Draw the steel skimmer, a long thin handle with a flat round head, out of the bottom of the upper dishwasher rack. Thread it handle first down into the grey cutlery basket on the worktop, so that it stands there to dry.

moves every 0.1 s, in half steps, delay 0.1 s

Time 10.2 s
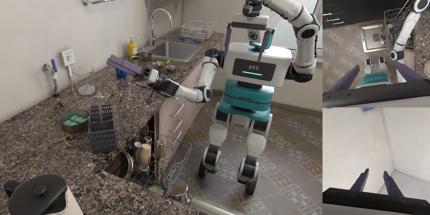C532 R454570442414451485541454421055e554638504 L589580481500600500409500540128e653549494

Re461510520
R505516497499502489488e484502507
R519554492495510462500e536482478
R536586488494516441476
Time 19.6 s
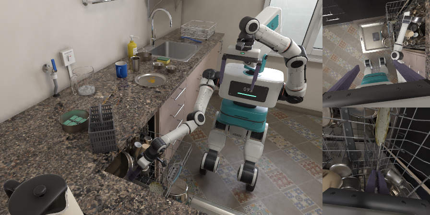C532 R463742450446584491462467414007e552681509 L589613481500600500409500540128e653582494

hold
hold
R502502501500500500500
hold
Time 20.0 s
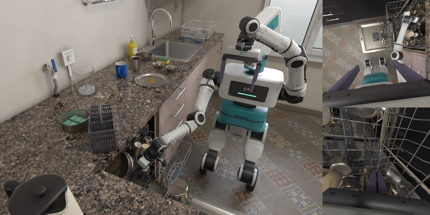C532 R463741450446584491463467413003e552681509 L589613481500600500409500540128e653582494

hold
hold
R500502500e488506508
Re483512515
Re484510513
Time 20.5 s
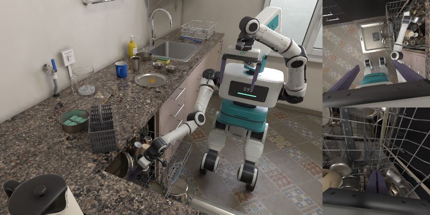C532 R463742450446584491463467413003e551683511 L589613481500600500409500540128e653582494

Re484508513
R502500501500502497500
R504496501497508495500
R510492500493516492500
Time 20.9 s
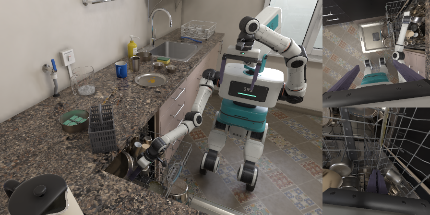C532 R463741450446584491462467414003e549684513 L589613481500600500409500540128e653581494

R515486497490522490500
R517480495487526487500
R520478498486526486500
R521478499484526485500
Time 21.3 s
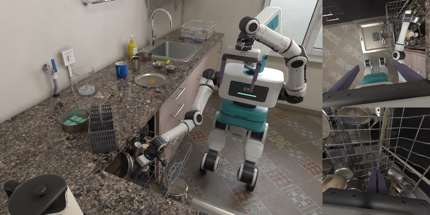C532 R467738450452588493444464425003e549680510 L589613481500600500409500540128e653581494

R524476502481526485500
R527472501481526485500
R531468500482524488500
R534458496482524488500
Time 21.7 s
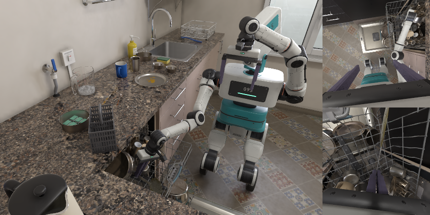C532 R472733450461591489427462443003e554680508 L589613481500600500409500540128e653581494

R539446493483524489500
R541432487484520492500
R552434483486516491500e527494489
R558440483489512491500e528496491
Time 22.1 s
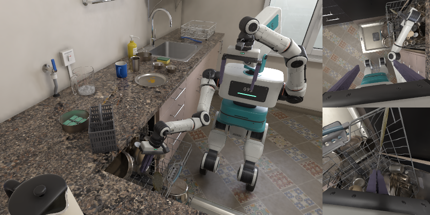C532 R482720447465592483416461461003e561679505 L589613481500600500409500540128e653582494

R552452483491508492500
R540464486491504495500
R522482492
R507496498498500499500
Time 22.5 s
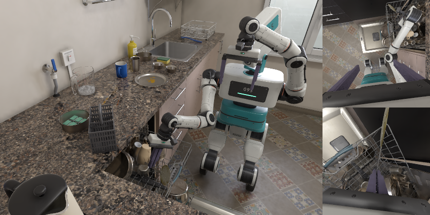C532 R492710444468592478413462469003e566678503 L589613481500600500409500540128e653582494

hold
hold
R500498500 L502498501
R500490500e499490502 L502490501e503488500
R500474500e499474502 L500476500e501474498
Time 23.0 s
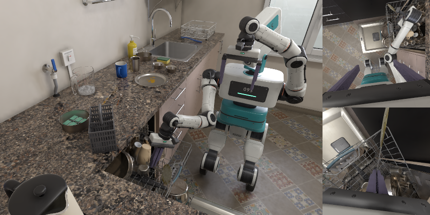C532 R492710444468592478413463469003e566677503 L589613481500600500409500540128e653581494

R500460500e500462500 L500462500e499462502
R500450500e500454497 L500452500e492460509
R500452500e498456499 L500450500e493458512
R500456500e500458500 L500456500e497458507
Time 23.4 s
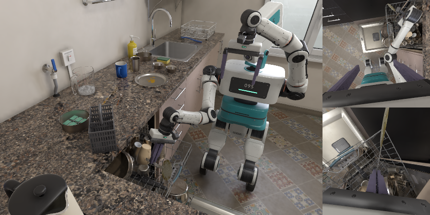C532 R492700444468592478413462469003e566667503 L589603481500600500409500540128e652572496

R500460500e500460500 L500458500e499458507
R500462500e500460500 L500462500e501460498
R500462500e500460500 L499462502e500460497
R500460500e500460500 L498460499e500460500
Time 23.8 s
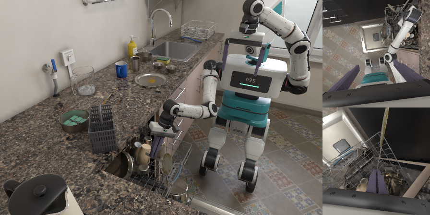C532 R492692444468592478413463469003e566658503 L589594481500600500409500540128e652563496

R500464500e502462501 L500464500e504462488
R500476500e500472503 L502478501e511466483
Le509482492
R500500500
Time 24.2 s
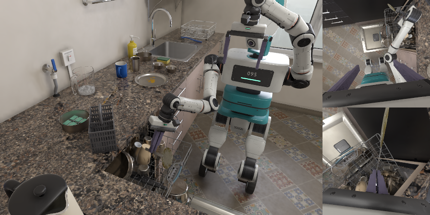C532 R492685444468592478413463469003e566653503 L589588481500600500409500540128e653557494

hold
L500498500
hold
R500492500497502500500
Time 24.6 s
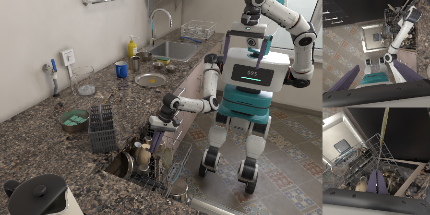C532 R492685444468592478413463469003e566653503 L589588481500600500408500540128e653557494

R498476499493510499500
R500456497486516499500
R498438496482522500500
R497430495479526501500
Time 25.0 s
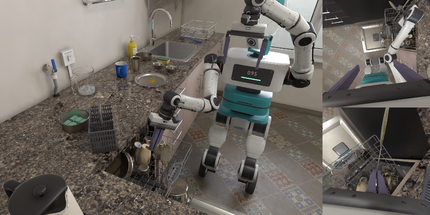C532 R492679444466591474410461479003e568650502 L589588481500600500409500540128e653557494

R497428495477528502500
R497428497479528501500e503490497
R495426496477528500500e494490498
R495428496477526500500e499484494
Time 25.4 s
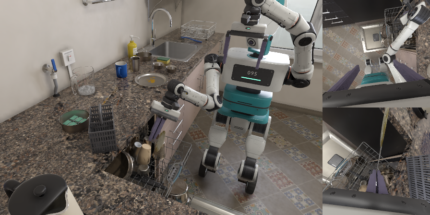C532 R491663443459585468409458506003e569647501 L589588481500600500409500540128e653557494

R497428495479526501500e499484494
R495428496479526501500e493486497
R494430498477528502500e497482495
R491430498477528502500
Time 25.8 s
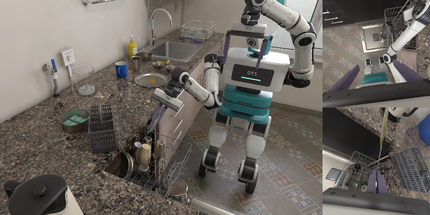C532 R490647442451579463413461531003e568643499 L589588481500600500409500540128e654556494

R488430498479526501500
R484434500479526501500e484482497
R479438501477526502500e476484498
R473440501476526501500e483476496
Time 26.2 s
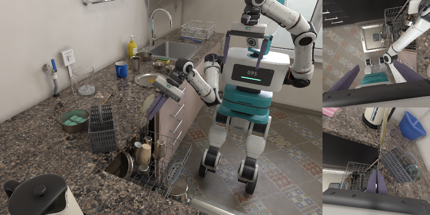C532 R487632442442572462423467554003e566638498 L589588481500600500408500540128e654557494

R469442500476526501500e488472496
R461446504477528502500e485470496
R452452505479528501500e477472500
R445456504479526501500
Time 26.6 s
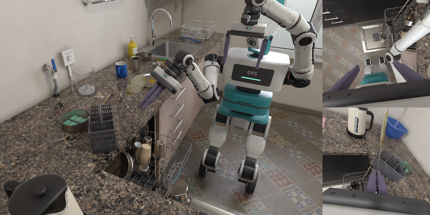C532 R479620442434565463437478574003e562631497 L589588481500600500409500540128e653557494

R437460505477526502500
R431464509477526502500
R428464509477526502500
R431468509477524502500
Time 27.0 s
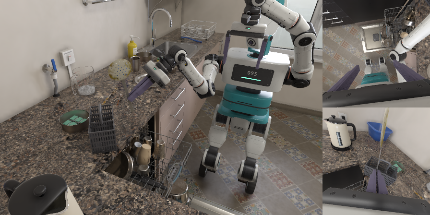C532 R467612443427560467452489587003e556626498 L589588481500600500409500540128e653557494

R444472506482520503500
R461480504487514503500
R482490503494508501500
hold
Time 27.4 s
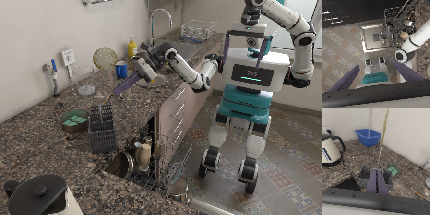C532 R454606445421555472467501594003e550619500 L589588481500600500409500540128e653557494

hold
hold
hold
R485502493
R466506488
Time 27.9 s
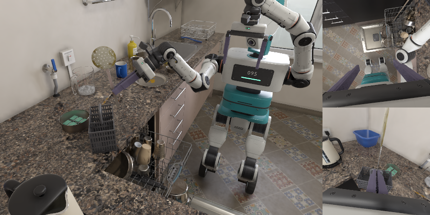C532 R454606445421555472467501594003e550619500 L589588481500600500409500540128e653557494

R451510484
R447514483
R462530487499502502500
R478550492
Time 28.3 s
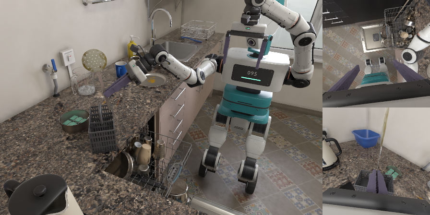C532 R443609442421555473468501595003e542613504 L589588481500600500409500540128e653557494

R495562496
R504562501
R509556502
R507548501e511546499
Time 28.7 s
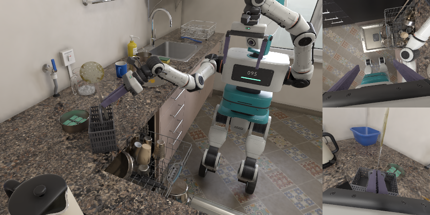C532 R442623441421554472468501595003e545625503 L589588481500600500409500540128e653557494

R507540501e504538501
R504536501
R504528501
R504520501
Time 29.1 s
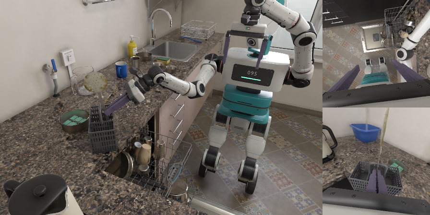C532 R443631441421554473468501595003e546633503 L589588481500600500409500540128e654556494

R502512501
hold
hold
hold
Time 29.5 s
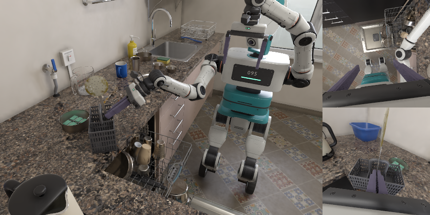C532 R444634441421554473468501595003e547634503 L589588481500600500409500540128e654556494

R500498500500500500514
hold
hold
hold
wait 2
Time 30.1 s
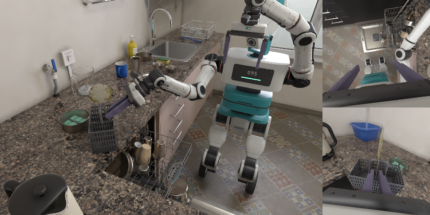C532 R444633441421554473468501595017e546634503 L589588481500600500409500540128e654556494

hold
hold
R502500501
R505492504
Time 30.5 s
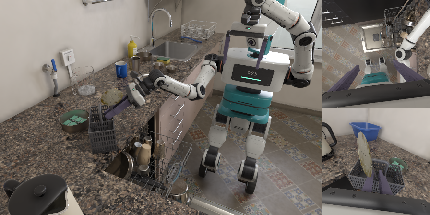C532 R444633441421554473468501595017e547634503 L589588481500600500409500540128e654556494

R510482503
R516470505
R522460508500500500511
R536448513
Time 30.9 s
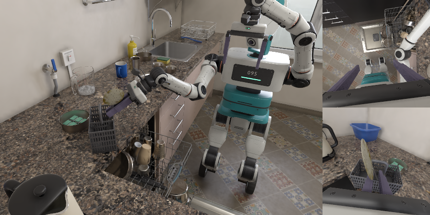C532 R447629442421554472468501595017e549632502 L589588481500600500409500540128e654556494

R547440518500500500521
R555438519
R555440519501500498515
R546450517
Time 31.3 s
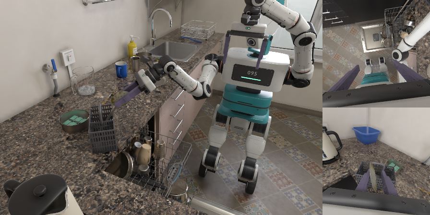C532 R457616446421554472468502595045e555629499 L589588481500600500409500540128e653557494

R534462512
R518478507
hold
hold
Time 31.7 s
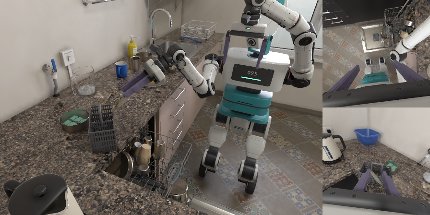C532 R463608448421555472468501595045e557626498 L589588481500600500409500540128e654557494

hold
hold
hold
R512468504500500500515
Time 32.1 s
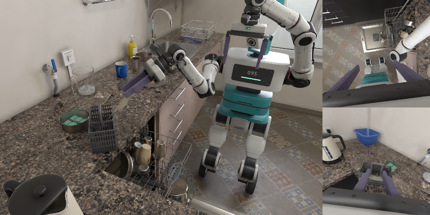C532 R463609448421555472468501595045e557626498 L589588481500600500409500540128e654556494

R524436509500500500530
R530422511e497452500
R527426511500500500540
R524426509500500500521
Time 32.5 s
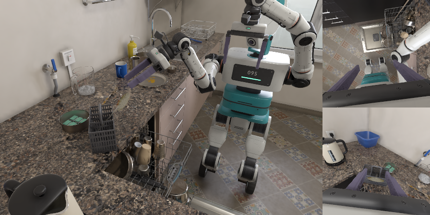C532 R468595450421555472468501595079e557619498 L589588481500600500409500540128e654556494

R525430507
R516456505
hold
hold
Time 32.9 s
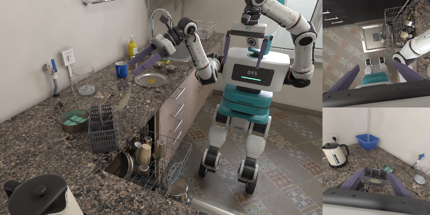C532 R472584451421555472468501595089e558608498 L589588481500600500409500540128e654556494

hold
R502498501
hold
hold
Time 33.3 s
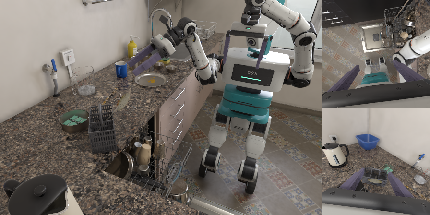C532 R472584452421555472468501595089e558609498 L589588481500600500409500540128e654556494

hold
hold
hold
hold
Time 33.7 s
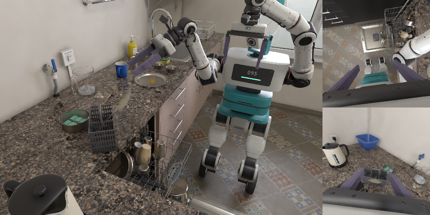C532 R472584452421555472468501595089e558609498 L589588481500600500409500540128e654556494

hold
hold
hold
hold
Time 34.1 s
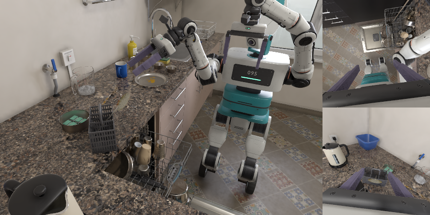C532 R472584452421555472468501595089e558609498 L589588481500600500409500540128e654556494

done
